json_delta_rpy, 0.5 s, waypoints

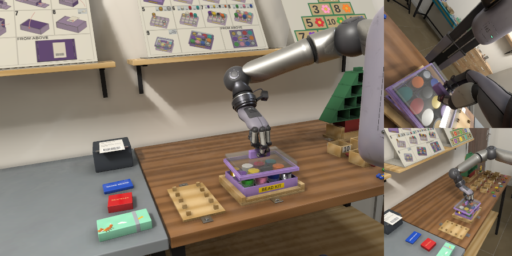R 428 -65 100, 0 0 -100, -97 26 0, 7, tips 13 29 105, 20 50 105, 5 48 105, -9 37 47. Base. Camera -98 452 367, 83 -50 -26, -53 -84 -7

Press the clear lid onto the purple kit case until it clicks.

{"arm": {"position": {"x": -1.0, "y": -0.4, "z": -7.8}, "rotation": {"roll": 1.4, "pitch": 1.5, "yaw": 3.9}, "grip": 0.00, "thumb": {"thumb_x": 0.3, "thumb_y": 12.3, "thumb_z": -4.0}, "index": {"index_x": -0.6, "index_y": -5.3, "index_z": -2.3}, "middle": {"middle_x": -0.1, "middle_y": -7.1, "middle_z": -3.0}, "ring": {"ring_x": 0.0, "ring_y": -0.8, "ring_z": 0.5}}, "base": {"forward": 0.1, "left": 0.0, "turn_left": 0.0}}
